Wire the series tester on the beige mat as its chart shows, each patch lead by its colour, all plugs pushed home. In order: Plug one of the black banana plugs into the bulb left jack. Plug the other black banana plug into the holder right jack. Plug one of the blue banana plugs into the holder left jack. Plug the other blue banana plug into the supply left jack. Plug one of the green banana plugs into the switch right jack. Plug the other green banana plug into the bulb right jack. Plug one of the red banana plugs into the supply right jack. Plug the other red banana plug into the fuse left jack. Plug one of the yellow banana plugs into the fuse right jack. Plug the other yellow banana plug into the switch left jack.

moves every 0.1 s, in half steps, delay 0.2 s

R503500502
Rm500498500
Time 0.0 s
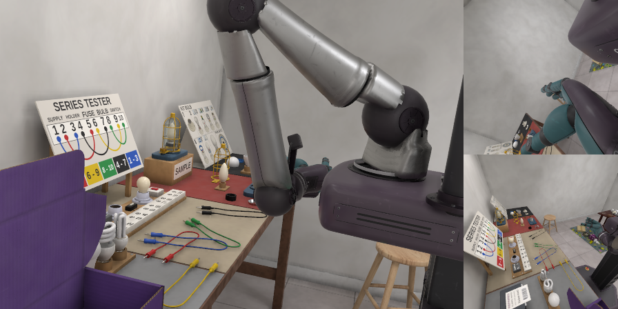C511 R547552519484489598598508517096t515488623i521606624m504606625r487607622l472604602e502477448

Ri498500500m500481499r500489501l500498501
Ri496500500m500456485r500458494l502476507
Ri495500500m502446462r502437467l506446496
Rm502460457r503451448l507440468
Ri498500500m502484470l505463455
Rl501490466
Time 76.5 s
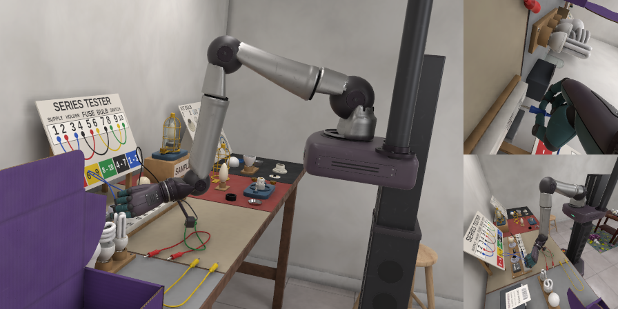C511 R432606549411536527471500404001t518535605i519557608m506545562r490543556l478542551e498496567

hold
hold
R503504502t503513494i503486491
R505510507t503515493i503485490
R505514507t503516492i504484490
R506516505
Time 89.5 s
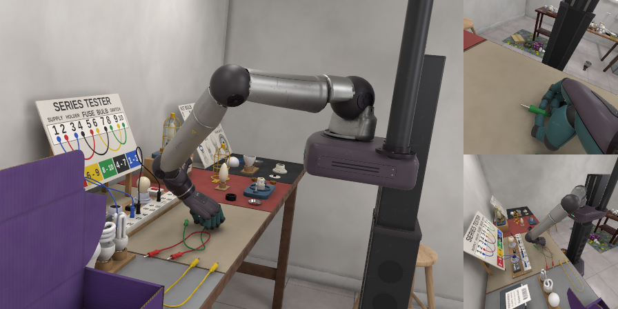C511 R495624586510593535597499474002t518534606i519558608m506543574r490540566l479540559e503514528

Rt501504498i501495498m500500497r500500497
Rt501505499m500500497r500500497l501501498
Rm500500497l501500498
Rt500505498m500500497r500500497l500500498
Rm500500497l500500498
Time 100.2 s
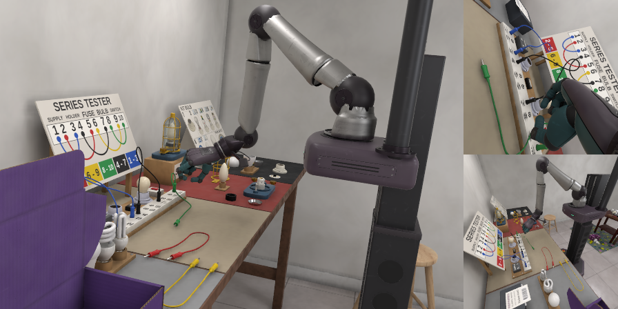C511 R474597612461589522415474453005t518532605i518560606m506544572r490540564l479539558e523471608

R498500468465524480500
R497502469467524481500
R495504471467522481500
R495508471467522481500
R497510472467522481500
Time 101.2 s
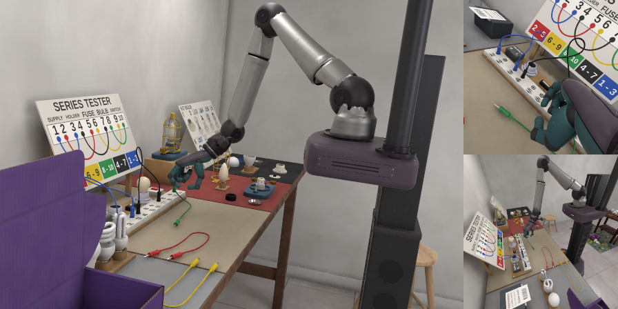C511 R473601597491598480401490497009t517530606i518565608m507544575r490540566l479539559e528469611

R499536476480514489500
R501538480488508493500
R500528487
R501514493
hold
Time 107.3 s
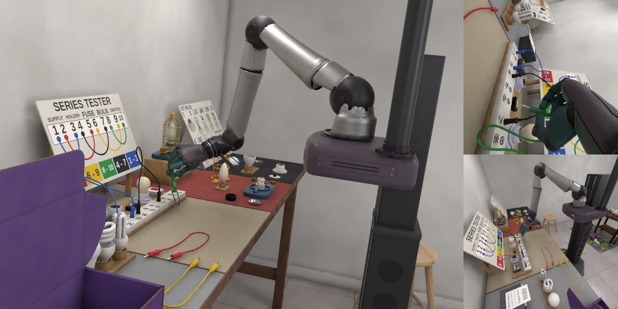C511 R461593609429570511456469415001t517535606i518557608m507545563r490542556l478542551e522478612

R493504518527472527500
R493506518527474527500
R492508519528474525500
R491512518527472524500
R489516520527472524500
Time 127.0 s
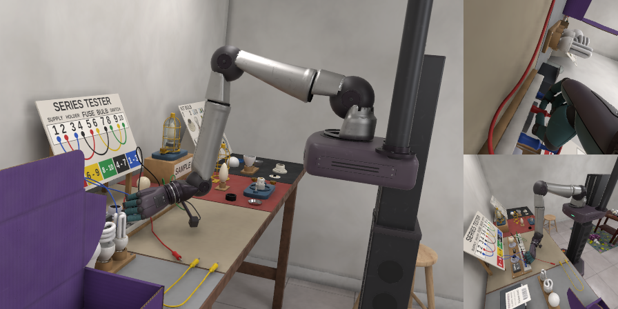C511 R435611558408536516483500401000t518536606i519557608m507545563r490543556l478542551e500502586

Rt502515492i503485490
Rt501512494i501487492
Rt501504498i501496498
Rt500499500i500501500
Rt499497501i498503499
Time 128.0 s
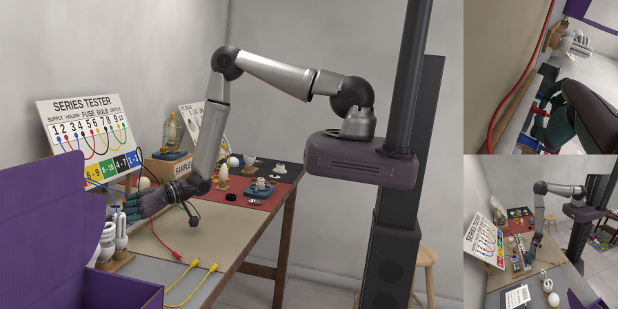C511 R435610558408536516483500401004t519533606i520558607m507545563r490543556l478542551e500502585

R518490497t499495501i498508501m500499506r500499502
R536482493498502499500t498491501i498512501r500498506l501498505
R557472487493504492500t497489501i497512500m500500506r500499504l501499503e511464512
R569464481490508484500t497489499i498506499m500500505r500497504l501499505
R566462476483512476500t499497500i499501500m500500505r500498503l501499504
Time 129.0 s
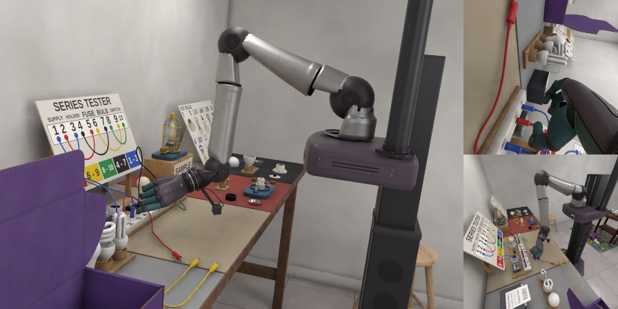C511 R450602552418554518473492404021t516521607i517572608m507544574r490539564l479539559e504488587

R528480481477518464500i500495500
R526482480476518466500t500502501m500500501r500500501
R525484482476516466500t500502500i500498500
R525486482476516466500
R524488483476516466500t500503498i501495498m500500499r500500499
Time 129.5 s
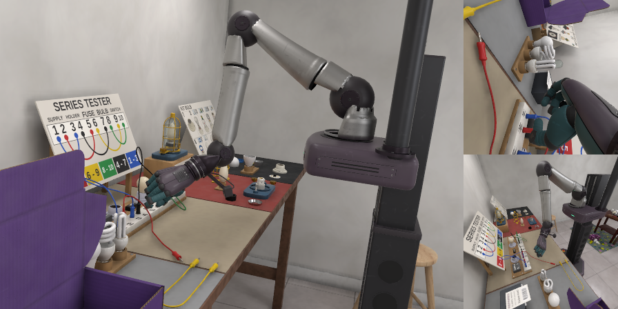C511 R457599548437576517458485411013t517526607i517566608m506544574r490540566l478539559e509477588

R523490480476518466500t500502500i500499500m500499500r500501500
R521492481476518466500t500503499i500496499m500500499r500500499
R521494481476518466500t500500501i499502501m500500501r500500501
R518498484476516466500
R518502484476516466500
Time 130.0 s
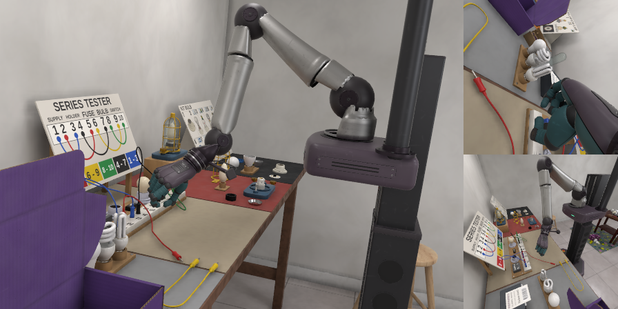C511 R463597543461592508442482420008t517530606i518563607m506543574r490541566l478539559e514472592

R518506484476516466500i500501500
R515506484476518466500
R515510484476518466500
R514512486476516466500
R514516486476516466500
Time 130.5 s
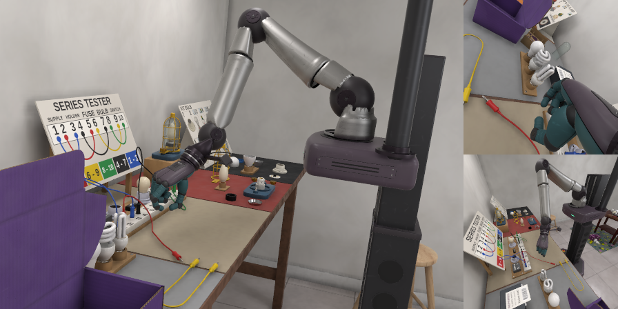C511 R468598538487599494428486432009t517530607i518565608m506543575r490540566l478539559e516475601

R514518486476516466500
R514526486478516470500
R515532484481514472500
R514540486487510482500
R510540487492506488500
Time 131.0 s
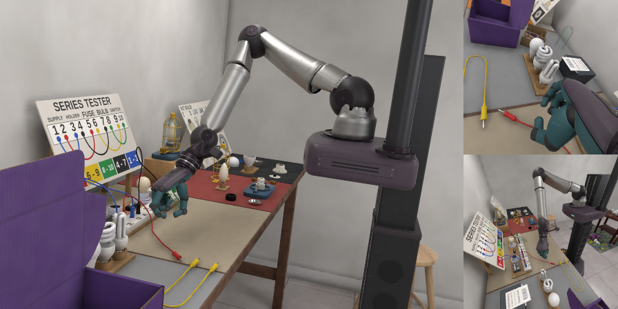C511 R471602534511597477418496443009t517530607i518565608m506543575r490540566l478539559e517486612

R509528492
R505514497
hold
hold
hold
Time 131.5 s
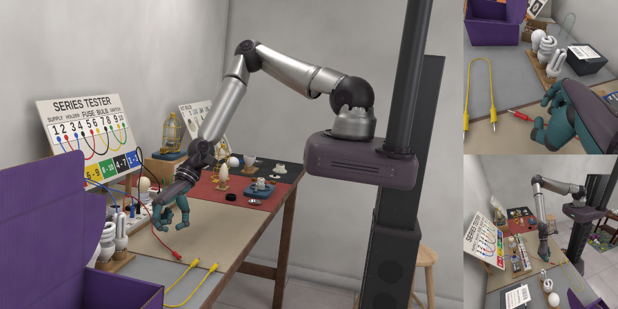C511 R474609532519593470415500447009t517530607i518565608m506543575r490540566l478539559e515496614

R505510494
R510522485
R517538475
R520548472
R517552475
R513550480
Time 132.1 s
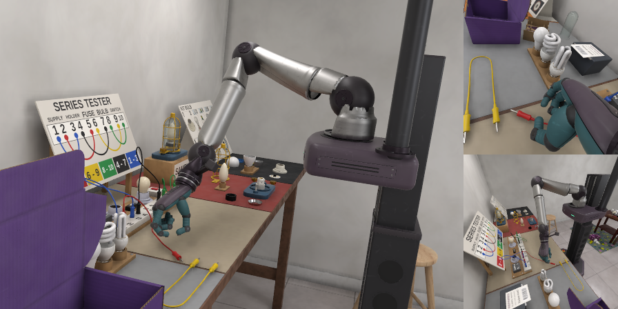C511 R475613529519593470415500447009t517530607i518565608m506543575r490540566l478539559e513498612

R509540489
R507530495
R504518498
hold
hold
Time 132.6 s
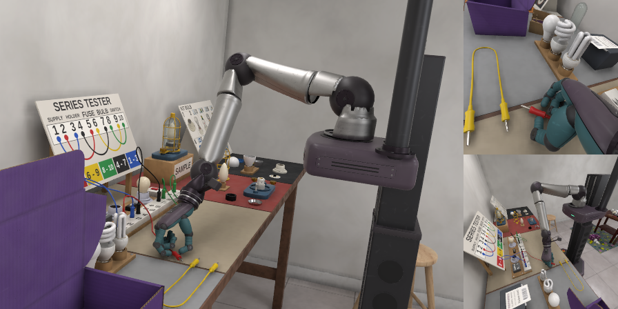C511 R477623525519593470415500447009t517530607i518565608m506543575r490540566l478539559e509506609

Rt500505500i500495500
hold
Ri501495500
Ri501495500
hold
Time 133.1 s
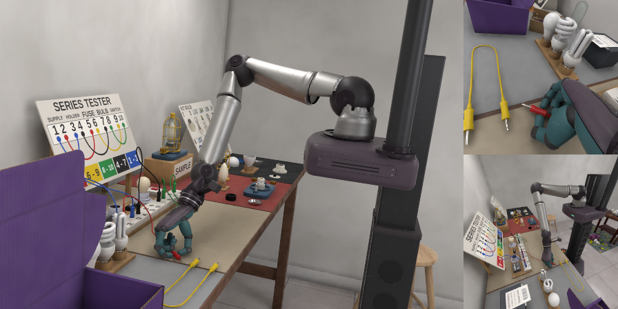C511 R477624525519593470415500447004t518533606i518561608m506543575r490540566l478539559e509507609

Rt500498500i499500500
Rt500502498i500496498m500500498r500500498
Rt501508496i502492495m500500497r500500497l501500497
Rt501512494i502489494m500500497r500500497
Rt501509496i502492496m500500497r500500497
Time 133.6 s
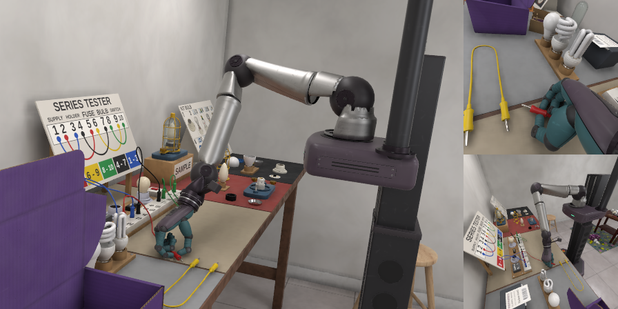C511 R477624525519593470415500447002t518534605i518557607m506543574r490540565l478539559e509507609

Rt501506498i501494498m500500497r500500497l501500498
Rt500504499i500496499m500500497r500500497l501500498
Rt500505498i500495498m500500497r500500497l500500498
Rt501507497i501493497m500500497r500500497l500500498
R502496501t501509496i502491496m500500497l500500498
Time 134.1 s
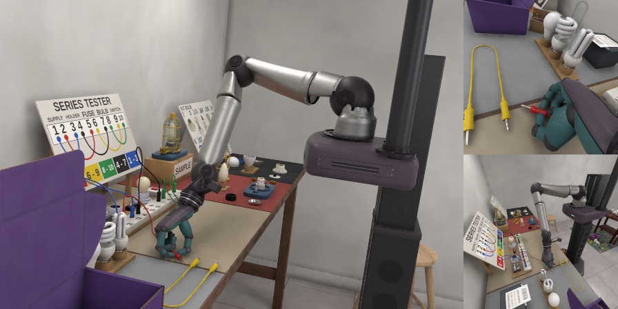C511 R477624525519593470415500447001t518535606i519557607m506544569r490540561l479539555e509507609

R501482506t501510495i502490495m500500497r500501498l500501498
R497460510t501509496i501492496m500500497r500501498
R490438525503498505500t501505498i500495498m500501498l500501499
R486424540508496512500r500501499l500501499
R481422556515492520500m500501499
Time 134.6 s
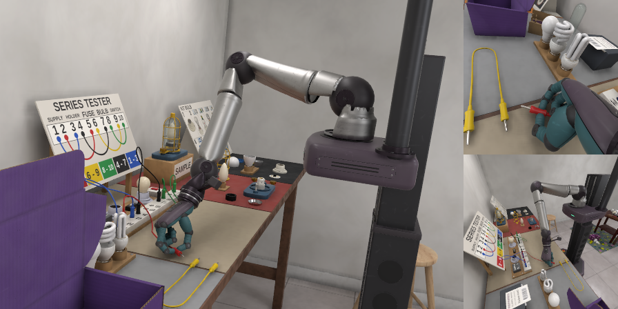C511 R477620526519594470415500447000t518535606i519556608m506544564r490541557l479540552e510505609

R479428565522488527500i501495497r499501499l500501499
R476440568525484533500
R477450564527484534500
R479460562527484534500r500502500
R478464559527484534500
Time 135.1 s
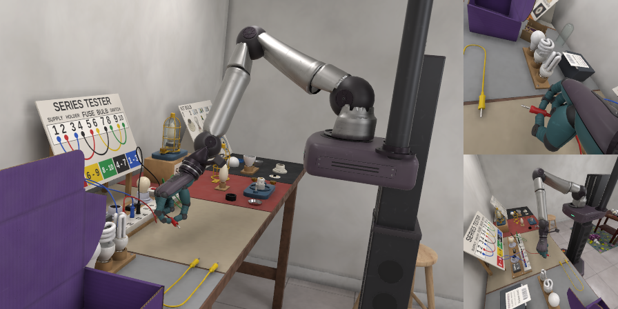C511 R471605540503599484420493440001t518535606i519557608m506545563r490542556l478542551e516486610

R477470561527484534500
R477472561527484534500e516464490
R477476561527486534500e513472493
R479478562527486534500e512478494
R480482561527486534500
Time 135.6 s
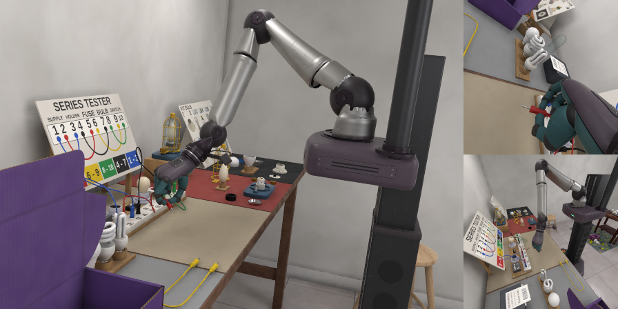C511 R465598554478597503431486429001t518535606i519557608m506545563r490543556l478542551e520474607

R478484559527484534500
R478488557527484534500
R476492555527484534500
R479494552525484536500
R480498551527486534500
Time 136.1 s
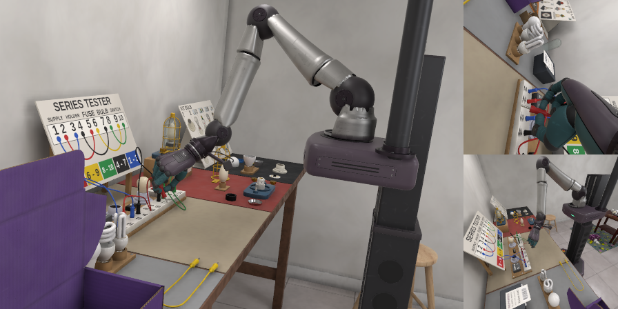C511 R459594567452586517444485419001t518535606i519557608m506545563r490543556l478542551e522471606

R483500547527486534500
R481504546528486535500
R482506542527484537500
R482510539525484536500
R481514536527484534500
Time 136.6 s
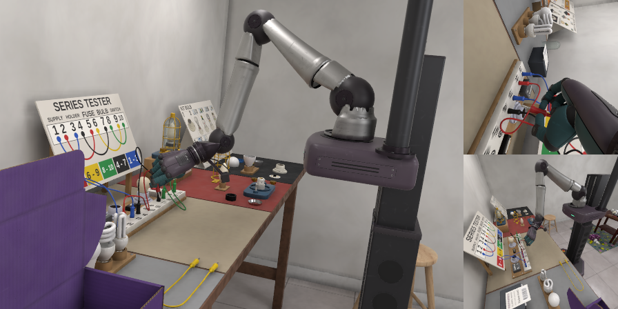C511 R453593578430566526457490410001t518535606i519557608m506545563r490543556l478542551e520475607

R480518538525486533500
R477528538523488529500
R477538538518490525500
R480546528
R488546516507496508500e489558514
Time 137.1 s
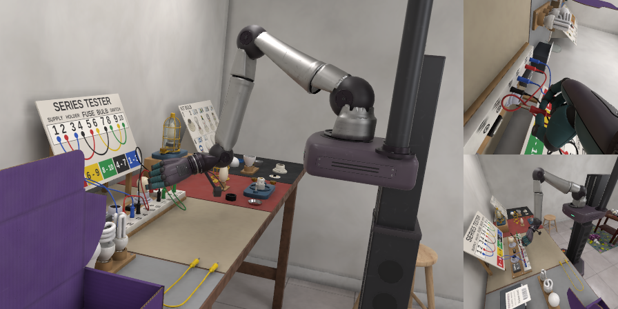C511 R447597587413541527469498405001t518535606i519557608m506545563r490543556l478542551e516485610

R495530506
hold
Rt500506498i501493497
hold
hold
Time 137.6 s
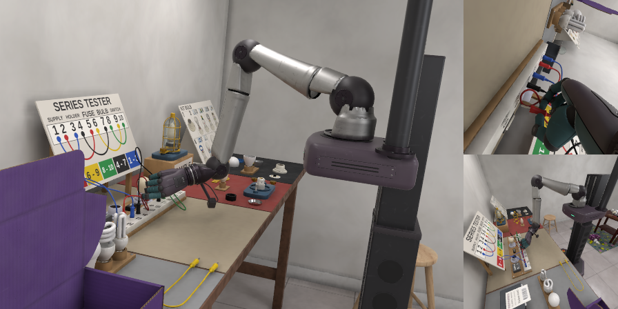C511 R445604590411536527471500404001t518535606i519557608m506545563r490543556l478542551e514496613

R500504500
R498506499
R498510499
R500508500
R502510501
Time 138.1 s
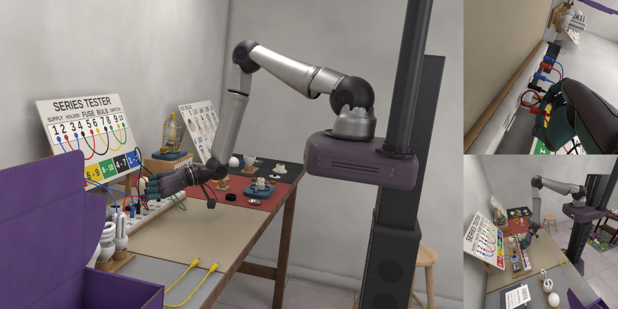C511 R444605590411536527471500404001t517534606i519556608m506545563r490543556l478542551e514497613

R502510501
hold
hold
hold
hold
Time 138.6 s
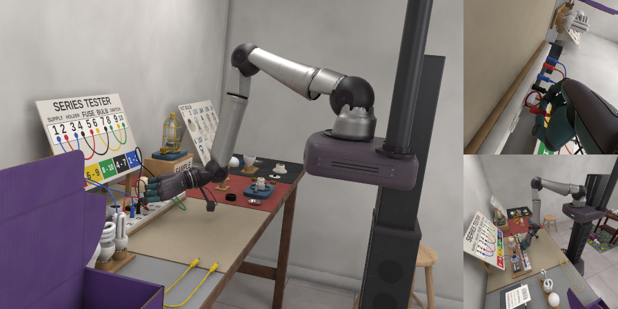C511 R444607590411536527471500404001t517534606i519556608m506545563r490543556l478542551e513499613

R503506502t501508497i501492496
R503512505t501508496
R503516505
R505516504t501510495i502490494
R505516504t502511494i503488493
R505514504t502513493i503487492
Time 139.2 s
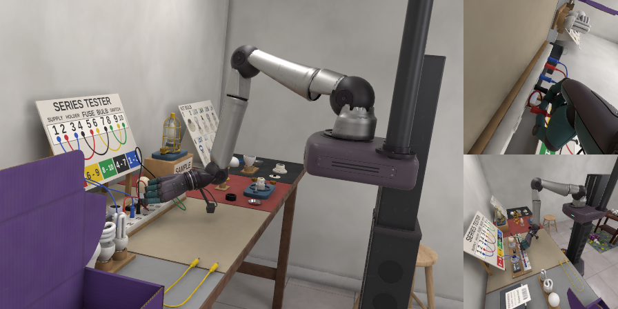C511 R444608590411536527471500404001t517535606i518556608m506545563r490543556l478542551e513500613

R505516504t502515492i503486491
R505516504t503516492i504484490
R505516504t503517491
R506516505
R506516505
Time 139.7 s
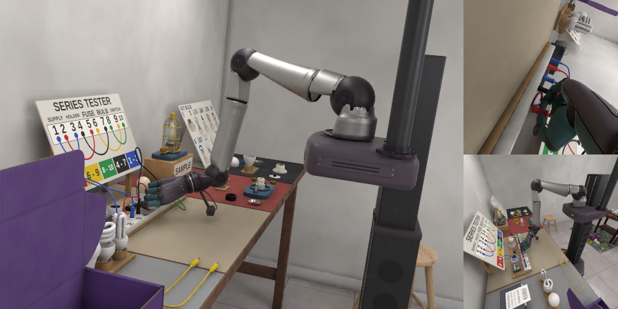C511 R444610590410535527471500404000t516536605i519556608m506545563r490543556l478542551e513502613

R506510505
R506510502
R503510500
R503506500
R503502500
R503498500
R500494500
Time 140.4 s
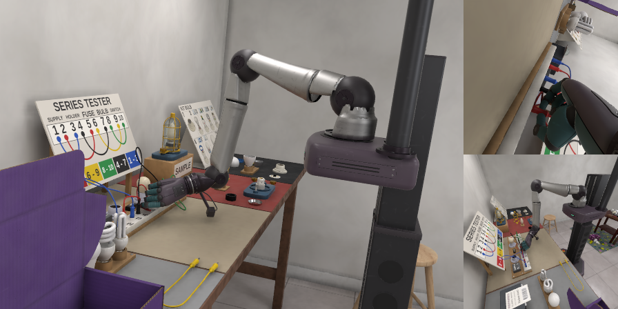C511 R444611591411536527471500404000t516536605i518557608m506545563r490543556l478542551e513503613

hold
hold
Rt502515492i503485491r500500499
Rt501510495i502489494
Rt501507497i502492496
hold
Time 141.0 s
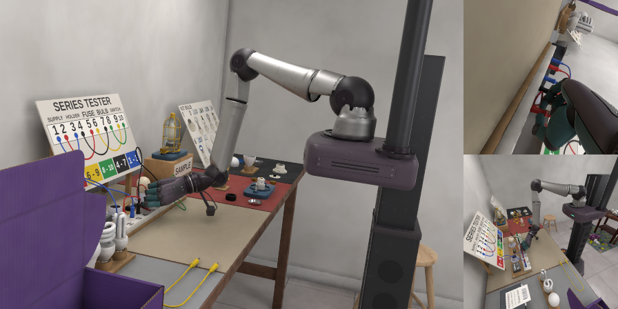C511 R444610590411536527471500404000t518536606i519556608m506545563r490543556l478542550e513502613

Rt500505498i501495497m500500502r500499502l500499501
R504500498t500500499i500502499m500499506r500499503l501498505
R517494491t499493502i498509500m500499510r500499506l501498507
R536486480t500495500i499507500m500499509r500499505
R557474464503494492500t499491500i498510500
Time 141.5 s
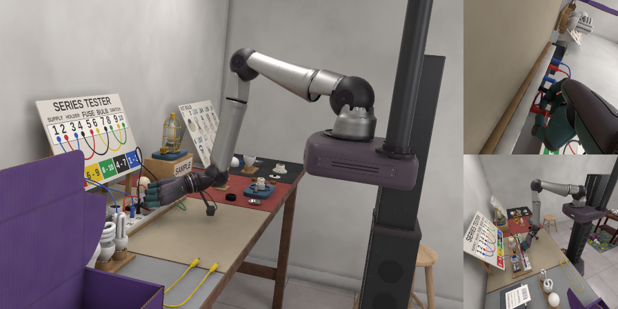C511 R444610590411536527471500404002t518534606i519558608m506544567r490542558l478540553e513502613

R568468450507488485500t499495499i499505500r500500502l500500502
R570464438512482476500t499495500i499506500r500500502
R565468432515478471500t500497500r500500502l500500502e504414457
R556470432516476467500e506412448
R548474436516474467500t500501500i500499500r500499502
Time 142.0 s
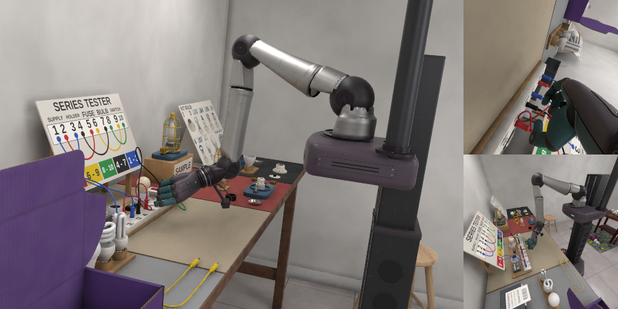C511 R457605581413543522479507403018t517524606i517570608m506543574r490542564l478539559e513493610

R544476438517472465500t500504499i501496499m500500499r500499500l501500499
R540480437517472465500t500505500i500495500m500500501r500499501l501500500
R537482437517472465500i501495500m500500501
R538482436517474465500
R537484435517474465500t500501500i500498500
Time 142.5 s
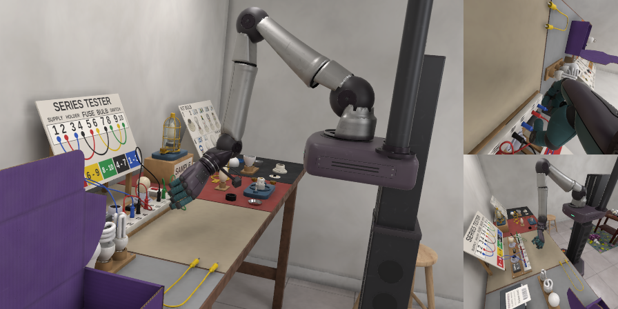C511 R467601566423562512503523403014t517527606i517567608m506543574r490540565l479539559e515474597

R538486433517474465500t500499500
R535486433517474465500t501502498i501495498m500500498r500500499l500500499
R532488434516474467500t500501500i500499500m499500500r500500501l500499500
R531490432516474467500t500503499i500497499m500500499r500500499l500500499
R532494431517474465500t500500501i499503501m500500501r500500501l500500501
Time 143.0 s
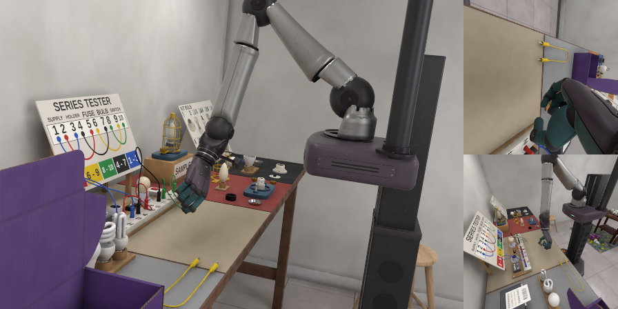C511 R476598551439579508529531410009t517529605i518562607m506543574r490540565l479539559e518463586

R533494429519474464500
R533496429519474464500
R534496432517474465500
R531498435517474465500
R530502437517476465500
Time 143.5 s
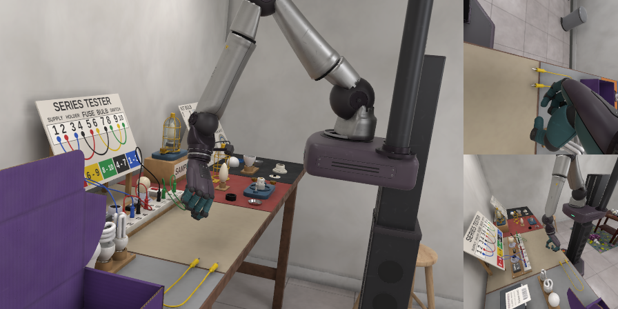C511 R483597535459591508555532423010t517529606i517565608m506543574r490540566l479539560e518459556

R529504438520474465500
R527506440520474465500
R526508442519474467500
R525510443517474465500
R524512445516474467500e502568417
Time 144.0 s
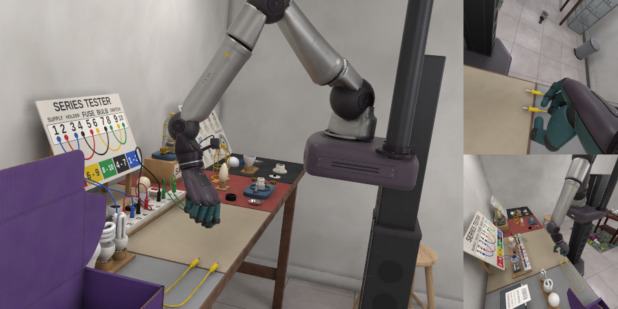C511 R490598522482597516576524440010t517529606i517565608m506543574r490540566l479539560e520465532

R524516445517474465500e508580407
R524520445518474468500e511588409
R524526445517476470500e508592422
R523530452514480473500e507592437
R520536465509486479500e503582454
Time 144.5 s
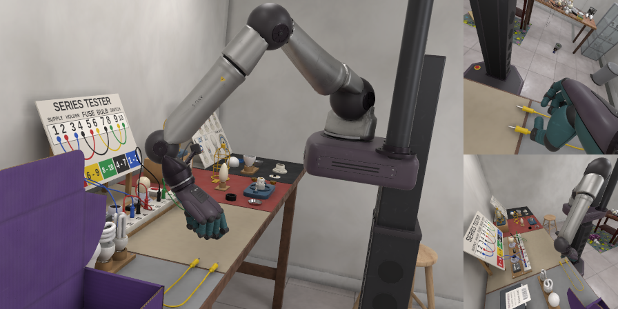C511 R496602509503596528591509459010t517529606i517565608m506543574r490540566l479539560e520480514

R516540477506490487500e498566473
R510528490
hold
R503502500
hold
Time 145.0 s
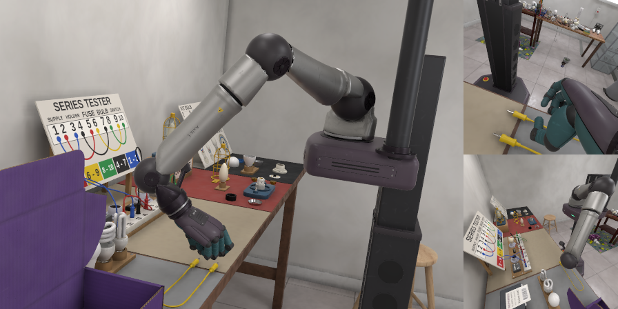C511 R499609503512593534595500468010t517529606i517565608m506543574r490540566l479539560e521495505

hold
R505510509
R508522519
R512538530
R512548533500498500500
R512552530
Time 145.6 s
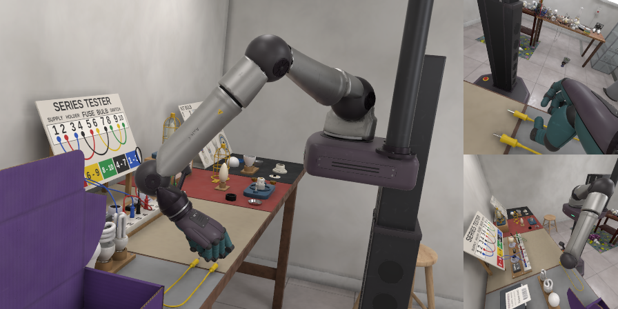C511 R500611504512593534595500468010t517529606i517565608m506543574r490540566l479539560e521497505

R510550523
R507540513
R504530508
R502516504
hold
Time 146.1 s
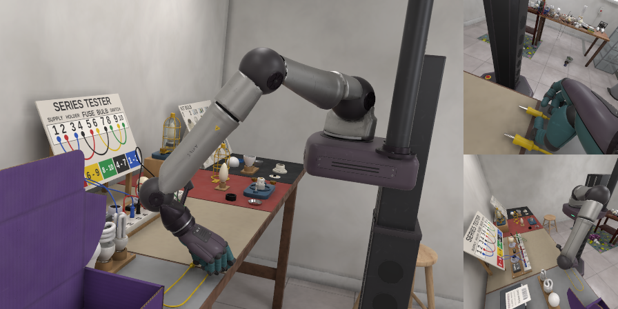C511 R502622510512593534595499469010t517529606i517565608m506543574r490540566l479539560e518504505

hold
Rt500505500i501495500
hold
Ri501495500
Ri500495500
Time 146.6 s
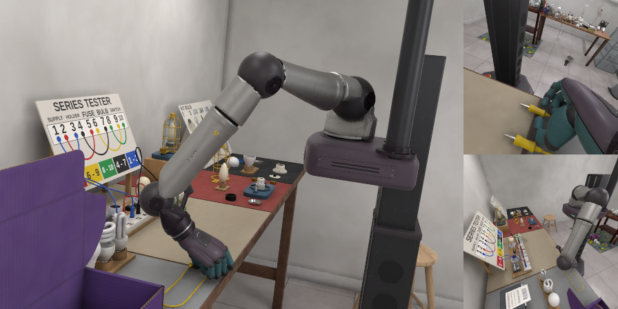C511 R501624510512593534595500469009t518530606i518564608m506543574r490540566l479539560e518505505

Ri500495500
Rt500499500i500498499l500500499
Rt500504497i501495496m500500498r500500498l500500498
Rt501510495i502491494m500500497r500500497l501500497
R502500501t501509495m500500497r500500497
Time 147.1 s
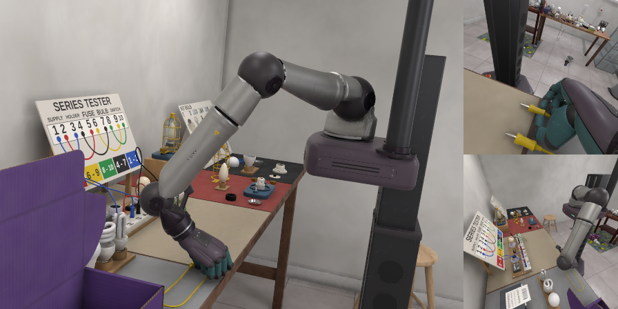C511 R502624510512593534595499469003t518533606i518558608m506543574r490540566l479539560e518505505

Rt501506498i501494499m500500497r500500497l501501497
Rt500504499i500496499m500500497r500500497
Rm500500497r500500497l500500498
Rt500506497i501494497m500500497r500500497l500500498
Rt501507497i502493497m500500497l500500498
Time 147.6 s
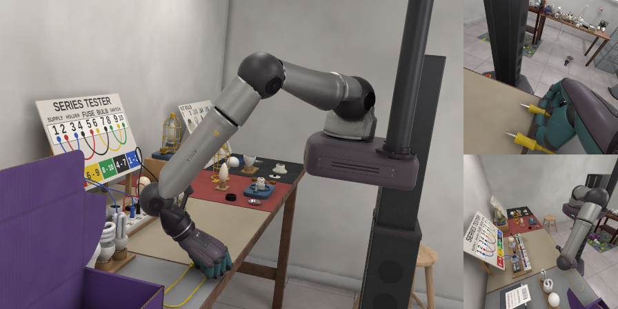C511 R502624510512593534595499469001t518535605i519557607m506543570r490540562l479540556e518505505

R502498501t501509496i502491496m500500497r500501497l500501498
R499482507t501510495i502490495m500500497l500501498
R496462515499500502500t501512494i501489494m500501498
R487440533498504506500t501508496i500493496m500501498r499501498l500501499
R476430553493508512500t501504498i500496498l500501499
